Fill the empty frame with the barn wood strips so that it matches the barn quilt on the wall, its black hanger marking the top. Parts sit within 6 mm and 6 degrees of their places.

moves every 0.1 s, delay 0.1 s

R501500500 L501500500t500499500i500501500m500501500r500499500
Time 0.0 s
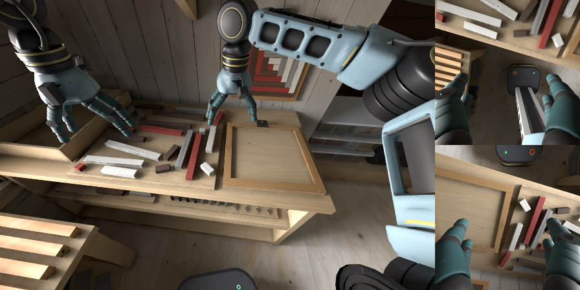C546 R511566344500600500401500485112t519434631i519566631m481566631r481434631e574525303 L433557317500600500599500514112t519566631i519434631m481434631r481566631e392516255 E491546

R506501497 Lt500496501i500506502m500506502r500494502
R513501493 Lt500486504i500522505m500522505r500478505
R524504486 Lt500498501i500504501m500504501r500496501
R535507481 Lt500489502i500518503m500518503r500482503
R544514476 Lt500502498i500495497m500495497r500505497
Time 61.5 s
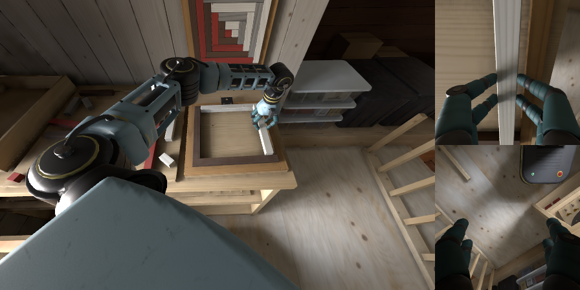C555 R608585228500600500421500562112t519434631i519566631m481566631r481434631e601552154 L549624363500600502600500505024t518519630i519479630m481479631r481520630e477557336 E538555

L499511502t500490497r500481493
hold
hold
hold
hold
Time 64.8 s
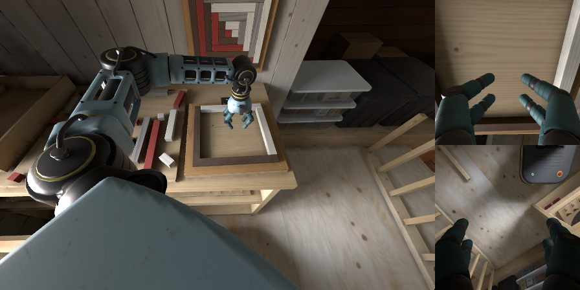C555 R608585228500600500421500562112t519434631i519566631m481566631r481434631e601552154 L515616357502600501600498506038t518527631i519473631m481472631r481527631e437551338 E538555

L430500487
L430501486
L430501486
L430500486
L430500487
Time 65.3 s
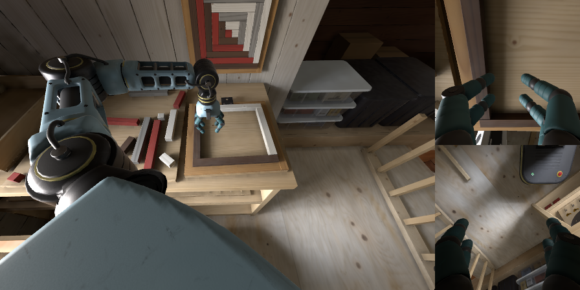C555 R608585228500600500421500562112t519434631i519566631m481566631r481434631e602552155 L490616353501600501600499506038t518527631i519473631m481472631r481527631e417551328 E538555

L430500487
L430501487
L430501486499499501500e462498442
L430502486e467499440
L431503487e473499440
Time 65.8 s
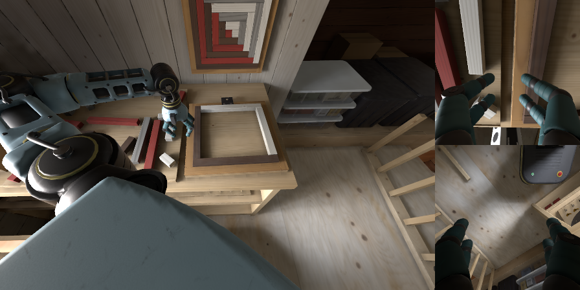C555 R608585228500600500421500562112t519434631i519566631m481566631r481434631e602552155 L461616348501600500600499506038t518527631i519473631m481472631r481527631e397550307 E538555

L438503488e481498447
L446502490e487497455
L459502492e492498467
L470501494
L483500496
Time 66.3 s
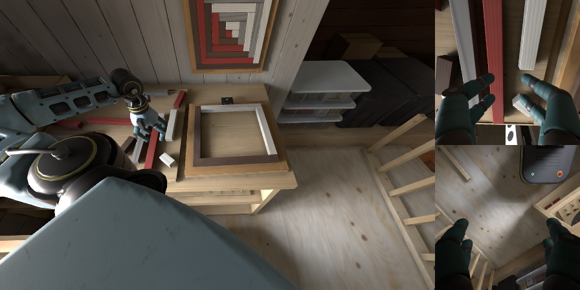C555 R609585228500600500421500562112t519434631i519566631m481566631r481434631e602552155 L437617344501600500600499507038t518527631i519473631m481472631r481527631e389549285 E538555

hold
hold
hold
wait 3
L501500499
hold
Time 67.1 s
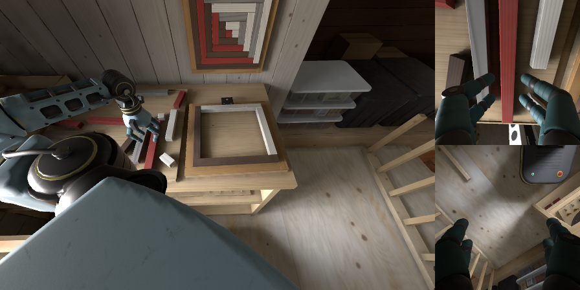C555 R608585228500600500421500562112t519434631i519566631m481566631r481434631e602552155 L433617343500600500600500507038t518527631i519473631m481472631r481527631e388549282 E538555

hold
hold
L500509500
L500517500
L500523500
L500523499
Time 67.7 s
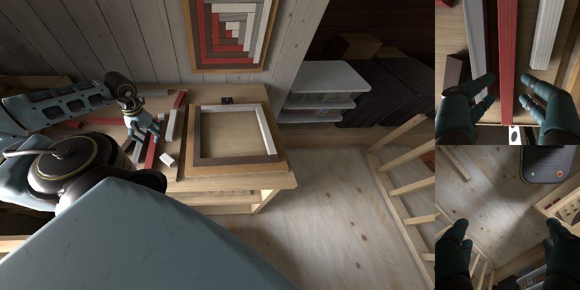C555 R608585228500600500421500562112t519434631i519566631m481566631r481434631e602552155 L433620343500600500600500507038t518527631i519473631m481472631r481527631e388549283 E538555

L500521499
L500518499t500496500i500504500m500504500r500495500
L500512499e501503504
L500507499t500496500m500504500e500504501
L500502500t500496500i500504500m500504500r500495500
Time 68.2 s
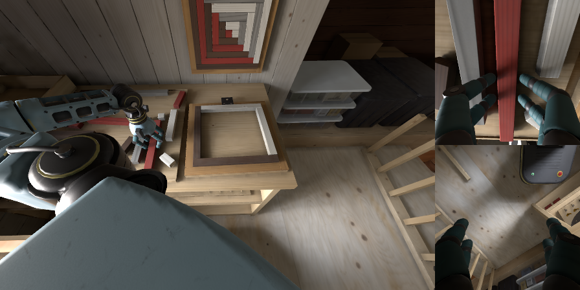C555 R608585228500600500421500562112t519434631i519566631m481566631r481434631e602552155 L433628343500600499600500507033t518525631i519476631m481475631r481524631e389548286 E538555

Lt500496500m500504500
Lt500496500i500504500m500504500r500496500
Lt500499500i500502499m500502499r500497499
Lt500495498i500510497m500510497r500490496
Lt500490496i500517494m500517494r500483493
L500495499t500488496i500519493m500520493r500481493
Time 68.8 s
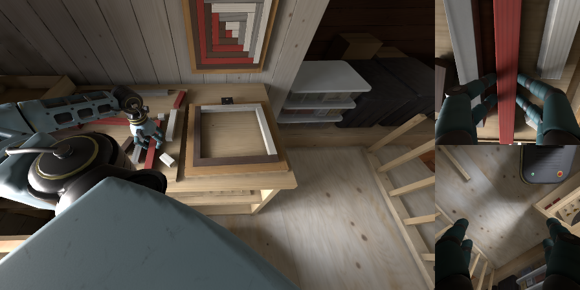C555 R608585228500600500421500562112t519434631i519566631m481566631r481434631e602552155 L433629343500600500600500507025t518520630i519479630m481478631r481520631e389549286 E538555

L500486499
L504476499501499501500t500490497
L512467499501497501500
L523467497500492500500
L533473496500485500500
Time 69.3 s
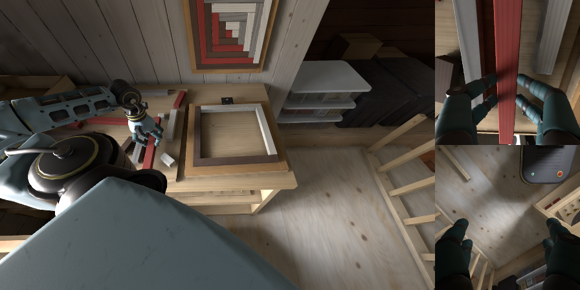C555 R609585228500600500421500562112t519434631i519566631m481566631r481434631e602552155 L435621343500600501600500509024t518520630i519479630m481479631r481519630e389549285 E538555

L540483496500480500500e505505525
L543491496500477500500e509506529
L543497496500476500500
L543499496500476499500
L543500496500476499500
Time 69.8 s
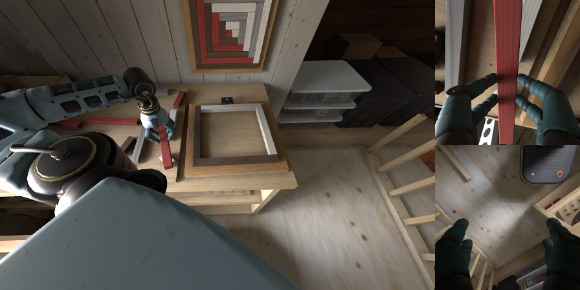C555 R608585228500600500421500562112t519434631i519566631m481566631r481434631e602551155 L450615341499600501594501534024t518520630i519479630m481479631r481519630e391550294 E538555

L544499495500476499500
L544499495500476499500
L544499495500476499500
L543500495500476499500
L543500495500476500500
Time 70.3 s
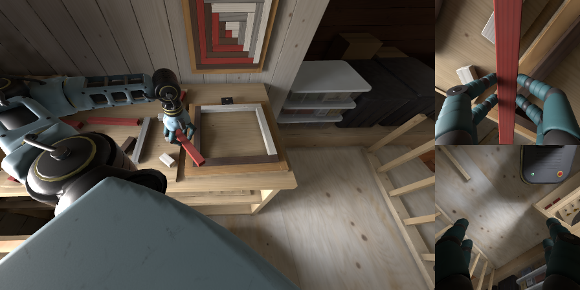C555 R608585228500600500421500562112t519434631i519566631m481566631r481434631e602552155 L470615339500600500575500566024t518520630i519479630m481479631r481519630e401550313 E538555

L543499495500476500500
L543499495500476499500
L543499496500475499500
L543501496500476499500
L543502496500476499500
